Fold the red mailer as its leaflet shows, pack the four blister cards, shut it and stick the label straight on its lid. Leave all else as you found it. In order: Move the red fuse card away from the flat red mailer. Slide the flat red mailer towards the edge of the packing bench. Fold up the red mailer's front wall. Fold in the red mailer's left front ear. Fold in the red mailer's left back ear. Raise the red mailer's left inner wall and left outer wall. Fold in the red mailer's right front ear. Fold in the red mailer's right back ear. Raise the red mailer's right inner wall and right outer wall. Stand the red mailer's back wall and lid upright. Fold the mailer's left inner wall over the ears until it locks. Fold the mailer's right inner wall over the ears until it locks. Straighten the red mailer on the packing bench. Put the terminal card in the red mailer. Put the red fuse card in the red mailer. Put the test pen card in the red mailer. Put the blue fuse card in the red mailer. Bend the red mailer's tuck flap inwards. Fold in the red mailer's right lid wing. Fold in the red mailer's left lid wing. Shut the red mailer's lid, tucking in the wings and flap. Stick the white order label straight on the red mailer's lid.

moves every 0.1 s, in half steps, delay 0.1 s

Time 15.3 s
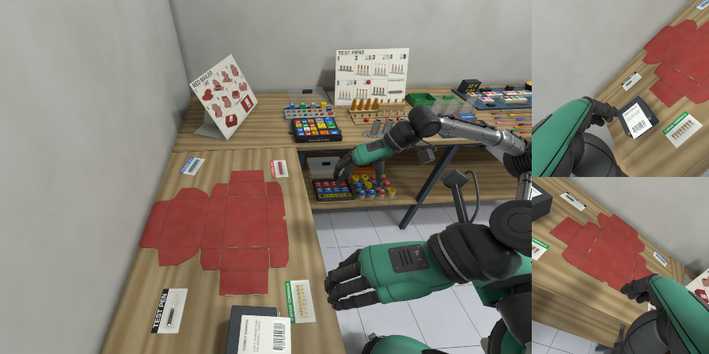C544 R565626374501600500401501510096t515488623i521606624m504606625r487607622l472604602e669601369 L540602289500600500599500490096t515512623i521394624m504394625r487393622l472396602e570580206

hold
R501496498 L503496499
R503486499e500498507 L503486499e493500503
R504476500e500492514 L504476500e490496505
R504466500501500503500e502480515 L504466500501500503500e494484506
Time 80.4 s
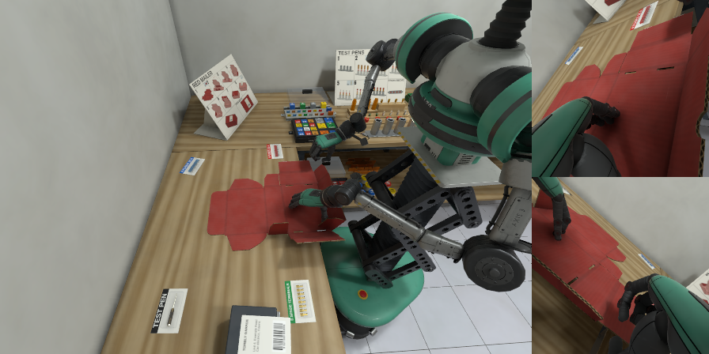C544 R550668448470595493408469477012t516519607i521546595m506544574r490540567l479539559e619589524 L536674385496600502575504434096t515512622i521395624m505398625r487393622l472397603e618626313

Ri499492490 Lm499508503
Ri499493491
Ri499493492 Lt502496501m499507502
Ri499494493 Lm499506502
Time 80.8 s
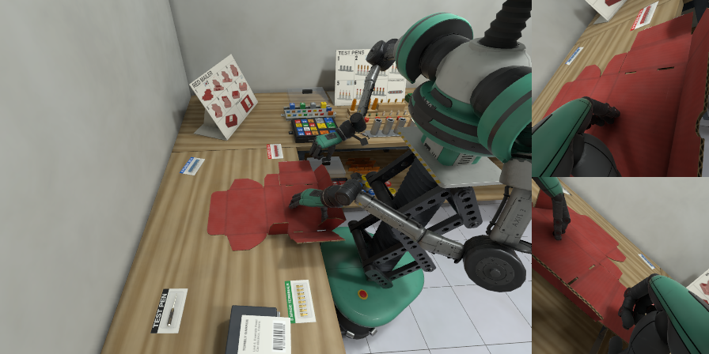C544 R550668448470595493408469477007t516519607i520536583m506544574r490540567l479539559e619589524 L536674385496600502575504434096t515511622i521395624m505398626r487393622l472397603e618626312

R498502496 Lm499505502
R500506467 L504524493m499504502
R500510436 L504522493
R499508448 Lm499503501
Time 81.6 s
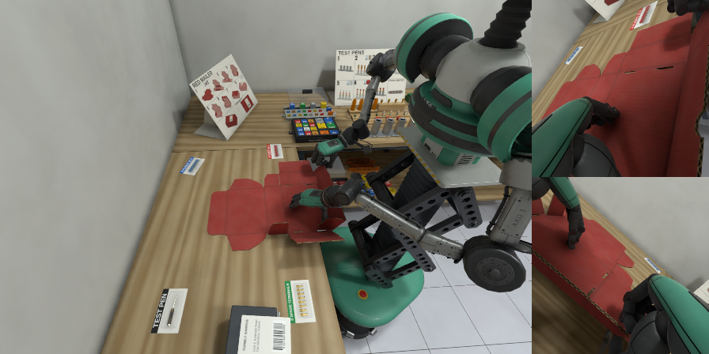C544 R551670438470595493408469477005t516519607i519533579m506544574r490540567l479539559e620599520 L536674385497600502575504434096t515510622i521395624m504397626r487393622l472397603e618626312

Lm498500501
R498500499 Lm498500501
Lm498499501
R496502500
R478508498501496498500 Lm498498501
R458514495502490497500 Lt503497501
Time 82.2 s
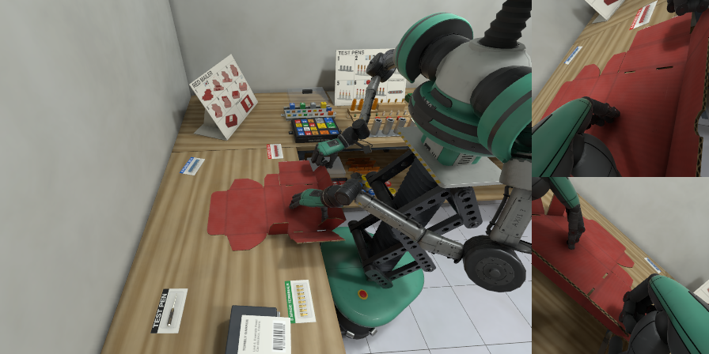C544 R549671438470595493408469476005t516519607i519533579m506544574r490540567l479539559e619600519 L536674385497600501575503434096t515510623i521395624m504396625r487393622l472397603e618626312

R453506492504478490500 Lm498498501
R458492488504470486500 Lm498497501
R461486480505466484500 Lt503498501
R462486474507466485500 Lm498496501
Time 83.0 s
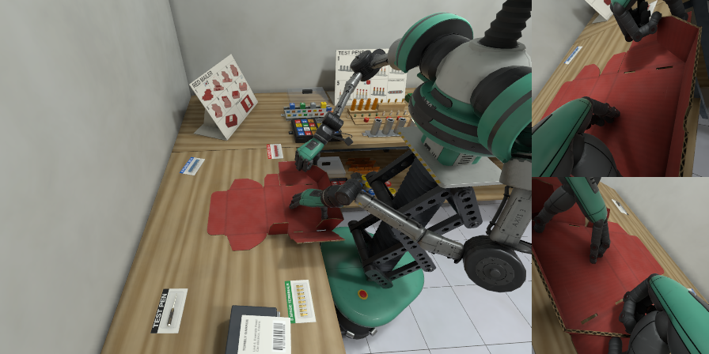C544 R535668427491599493425488434005t516518607i519533579m506544574r490540567l479539559e598597516 L536674385497600502575504434096t515510623i521395624m504396626r487393622l472397603e618626312

R490498449501462498500 Lt503498501m498494500
R495500447500462500500
R505504447500462500500 Lm497494500
R511508448498462499500 Lm497493499
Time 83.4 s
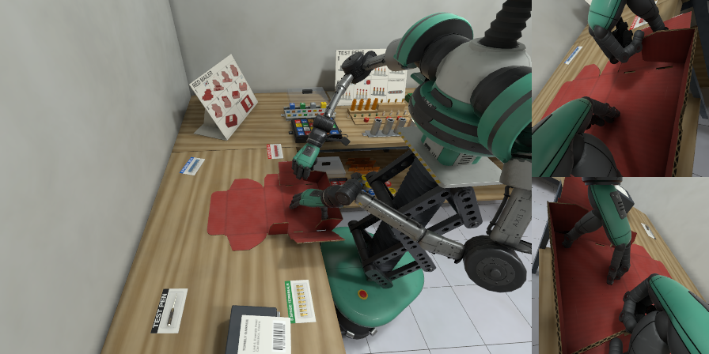C544 R535668416493599492448490415007t514517608i519533579m506544574r490540567l479539559e588597511 L536674385497600501575503434096t515509623i521395624m504396626r487393622l472397603e618626312

R520512449498466499500i500498499 Lt504499500
R528516451498472499500i501497499 Lm498494499
R538522458500484500500i501497499
R543526465500494500500i501500500e501522484
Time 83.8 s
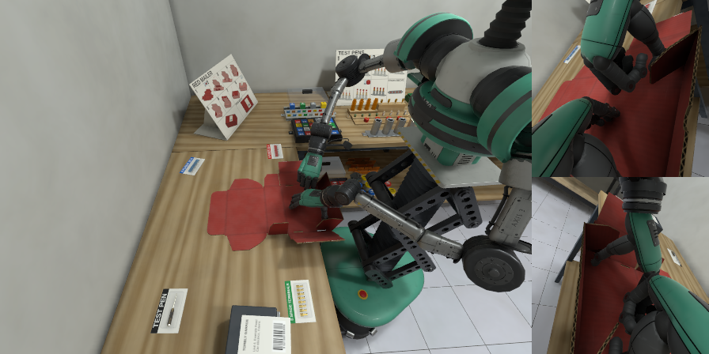C544 R541671405496599490466490407004t516518607i520531578m506544574r490540567l479539559e583599505 L536674384498600501575502434096t516510623i521395624m503391624r487393622l472397603e618626312

R532520480i500501501 Lm499497501
R507506497i499502501 Lm499499501
R475488517500502500500 Lt502498501m500500501
R448474538500506500500 Lt502499500
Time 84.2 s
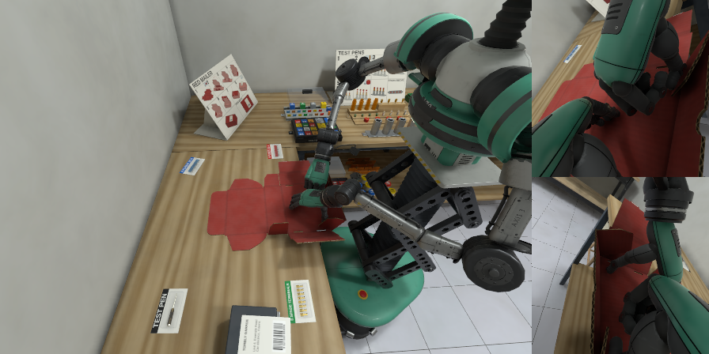C544 R544672404496599490466489406005t516519607i520532579m506544574r490540567l479539559e583600505 L536674384498600501575502434096t516510623i521395624m503390625r487393622l472397603e618626313

R447476547499516497500 Lm500501501
R462484549499528497500 Lt502498501
R477490549500534500500 Lt502497501m501502502
R484494549500536500500
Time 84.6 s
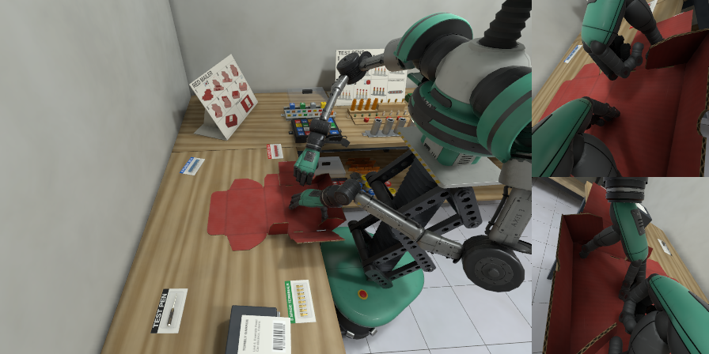C544 R535668415495599491450489414005t516519607i519532579m506544574r490540567l479539559e587596510 L536674385498600501575502434096t516510623i521395624m503391625r487393622l472397603e618626313

R491498549500536500500 Lm501503502
R498500546500534500500 Lt501498500
R500502531500522500500 Lm501504501
R498502511
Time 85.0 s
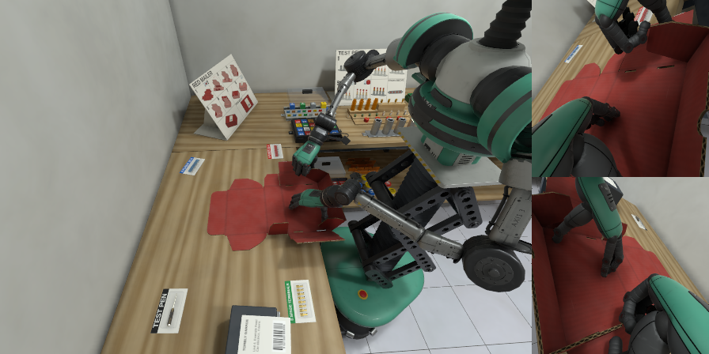C544 R534668424492599492431489428005t516519607i519532579m506544574r490540567l479539559e595596515 L536674384497600501575503434096t516510622i521395624m503391625r487393622l472397603e618626313

Lt501497501m501505501
Lm501506502
Lm501506502
Lm501506502
Lt500496501m501507502
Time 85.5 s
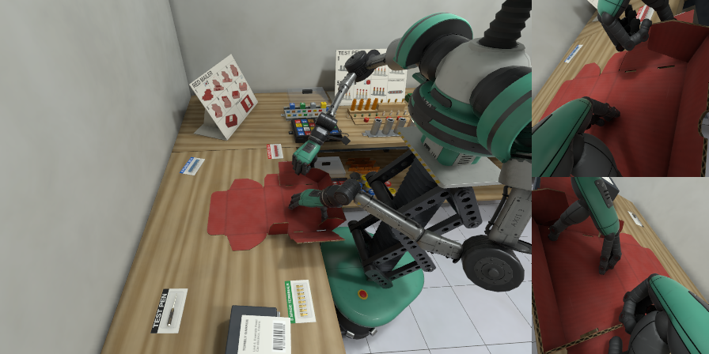C544 R534668424492599492431489428005t516519607i519532579m506544574r490540567l479539559e595596515 L536674385497600501575503434096t516511622i521395624m504391625r487393622l472397603e618626313

hold
Lt500497500
R496498502500498500500 Lm501508502
R489490510501484498500
R484482518501472498500 Lt500496501m501509502
R479478522500468500500 L503518495t499496501
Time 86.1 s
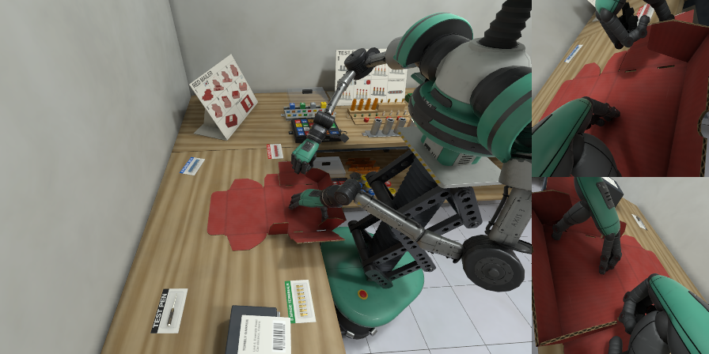C544 R533666426494599492440490421005t516519607i519532579m506544574r490540567l479539559e593592516 L536674385497600501575503434096t516511622i521395624m504391625r487393622l472397603e618626313

R476480523500468500500 L504518493m501510503
R472480523500466500500
R466486524500466500500 L504518493m501511503
R451496526497468501500
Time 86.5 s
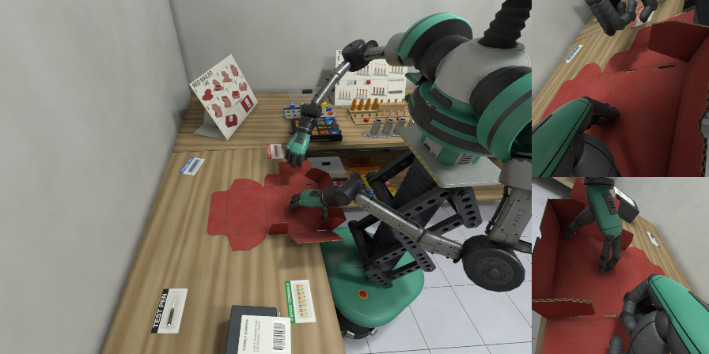C544 R527662431496599491461490409005t516519607i519532579m506544574r490540567l479539559e588586516 L536674384497600501575503434096t516511622i521395624m504391625r487393622l472397603e618626312

R436506526497468501500 L503518492m501512502
R434510527497466501500
R436512524494468501500 L503516492496500495500m501513502
R440520512492478502500e462526455 L505516492496500502500
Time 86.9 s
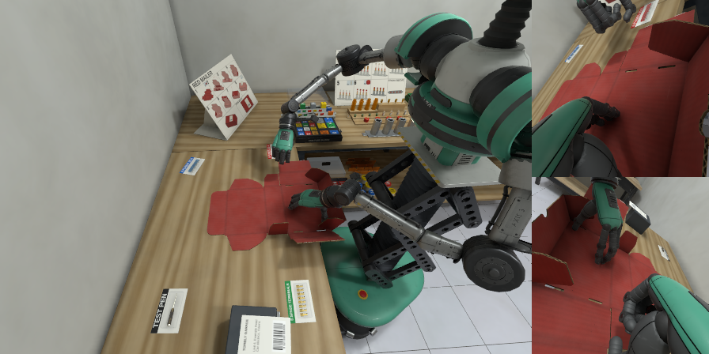C544 R513663437498599486484486402005t516519607i519532579m506544574r490540567l479539559e581591509 L535674384497600501576503435096t517510622i521395624m505392625r487393622l472397603e618626312

R447528502490486501500 L509514494495500511500t497496501m500513502
R451534500490490501500 L509516494498500515500
R456540499489494503500 L509516494498500518500m499508501
R472548496489496503500 L507516493497500517500m499507501
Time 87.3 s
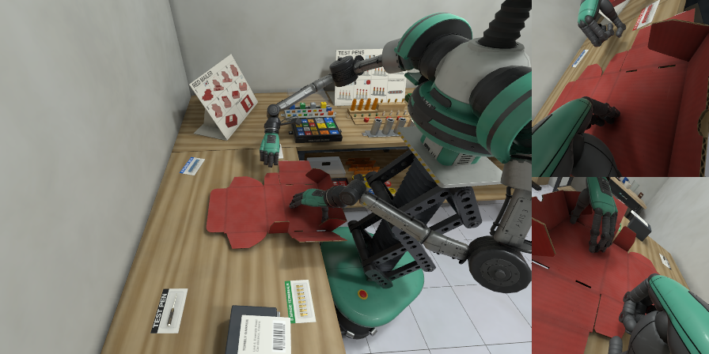C544 R503670437499597477493477403005t516519607i519532579m506544574r490540567l479539559e574598497 L536673384486599500575511435096t516510622i521395624m505397626r487393622l472397603e623627312

R487550490490498501500 L507516493498500515500m499506501
R497532479494500501500 L505516492498500511500m499505501
R500510467 Lm500504501
R501502461 Lt498497500m500504500
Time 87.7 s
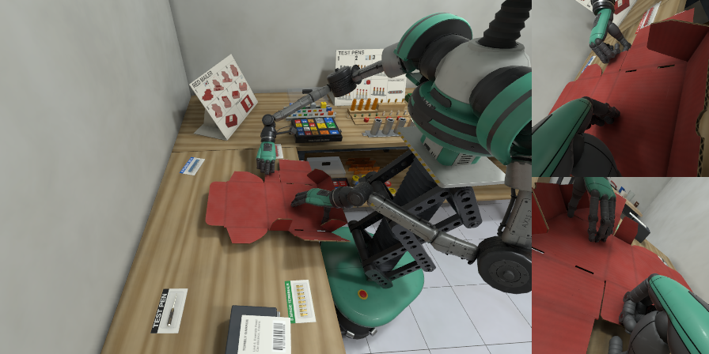C544 R502676432498596472494472404005t516519607i519532579m506544574r490540567l479539559e572602490 L537673384478597499574516435096t515509623i521395624m504397626r487393622l472397603e627627312

R501498465 L498518492500500496500t498498500m500503500
R501486479503500499500 L496520491500500486500t498498500m500503500
R500476493506500499500e497480520 L494520491500500477500m500502501
R497476489510500499500e492476516 L494522491502500471500
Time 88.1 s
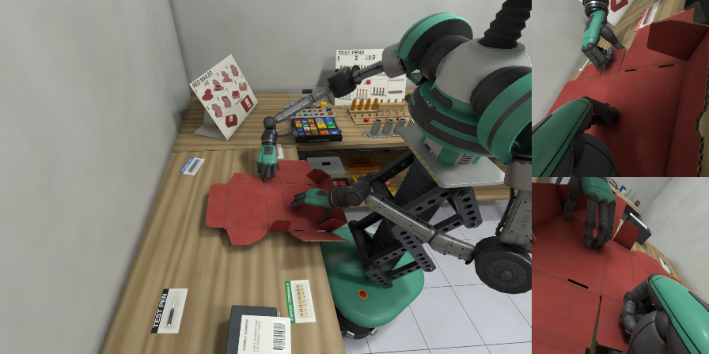C544 R502674428498597475494474403005t516518607i519532579m506544574r490540567l479539559e572601491 L536673384487599499575510435096t515509622i521395624m504396625r487393622l472397603e623627312

R496476476512500500500e489478507 L494524491501500472500m500502501
R497470463508500498500 L498522492500500481500m500501501
R500466455506500499500 Lm499500501
R501470446 L503522492t500500501
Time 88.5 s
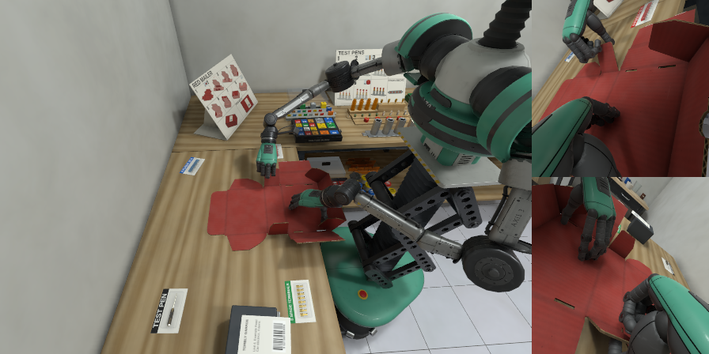C544 R502667421499598481494481402005t516518607i519532579m506544574r490540567l479539559e569597491 L536674384498600501576503435096t514508622i521395624m505396625r487393622l472397603e618626312

R501482442 Lt500499501m498499502
R502498440
R502512440 Lt501499500m498497502
R502524444 Lt501500500
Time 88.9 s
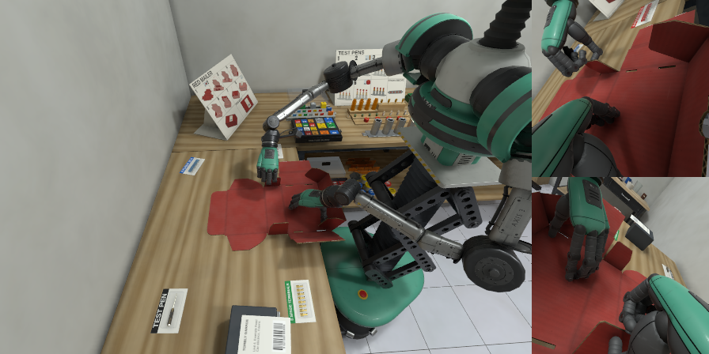C544 R503666408498598481494481402005t516518607i519532579m506544574r490540567l479539559e566597486 L536674384498600502576503435096t514508623i521395624m505397625r487393622l472397603e618626312

R502538452e491514461 Lm498496501
R500548462e495518459
R499548471e498520461 Lt501500500m497495501
R498532485 Lt502500500m497495500
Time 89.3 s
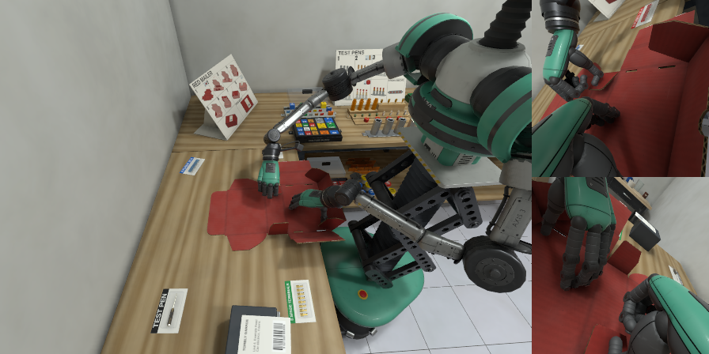C544 R504675399499598481494481402005t516518607i519532579m506544574r490540567l479539559e565601477 L536673384497600502576503435096t515508623i521395624m505397626r487393622l472397603e618626312

R497504501 Lm497494500
R497472524 Lt502501500m497494500
R492444547 Lm497493500
R489446571 Lt502501500
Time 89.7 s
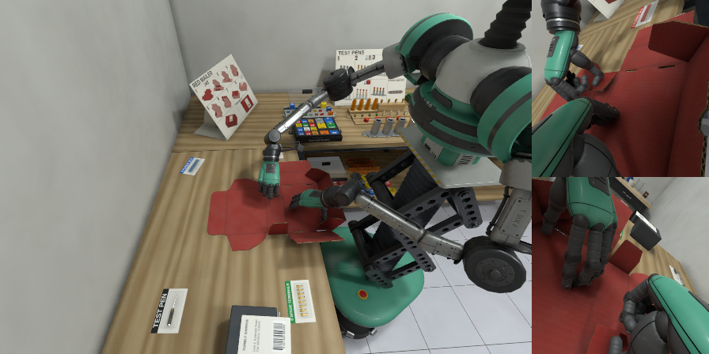C544 R503669404498598482494482402005t516519607i519532579m506544574r490540567l479539559e565599483 L536674384498600502575503434096t515508623i521395624m504394626r487393622l472397603e618626312

R494466586498502499500 L503522495t502500500
R506474593501508498500e528474572 Lm498496500
R522478594506514499500e540466584
R549488584503524499500e561466595 Lm499498500
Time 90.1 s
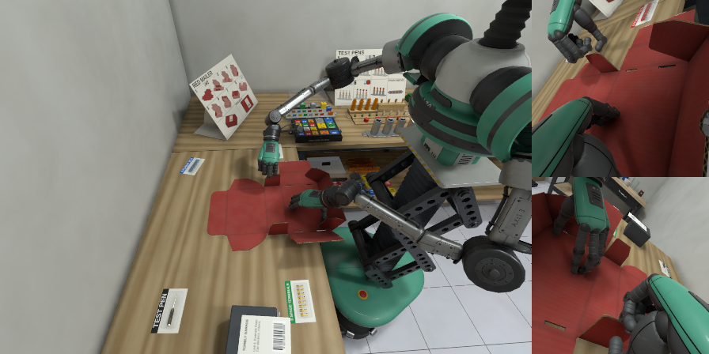C544 R505662424497599483488483402005t516519607i519532579m506544574r490540567l479539559e572593499 L536674384498600501576502435096t516508623i521395624m503391625r487393622l472397603e618626312

R571500572498532499500 Lt502500500
R581506562496536500500 L503522495498500496500t502500500m500500501
R583508556496538500500
R584512550494538501500 Lm501501501
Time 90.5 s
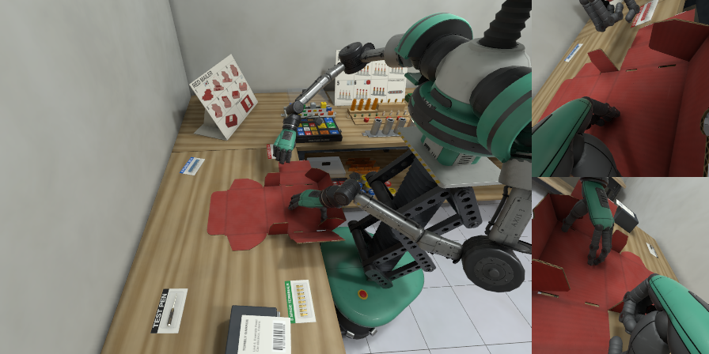C544 R522663438492598483462481409005t516519607i519532579m506544574r490540567l479539559e590585518 L535674384498600501576502435096t516508623i521395624m503391625r487393622l472397603e618626312

R580514542494534501500
R560514525496524500500 Lm501502501
R539514510496516500500
R530516505497514501500 Lt501500500m501503501
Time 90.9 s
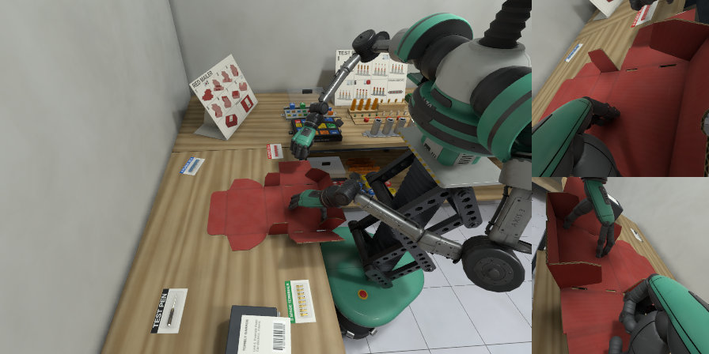C544 R536666445487597482445477419005t516519607i519532579m506544574r490540567l479539559e602579524 L535674384498600501576502435096t516509623i521395624m503391625r487393622l472397603e617626312

R531516503497514501500 Lm501503501
R531514503497514501500 Lm501503501
R530530505497514501500 Lm501504501
R527550505497512501500e539544494 Lt500499500
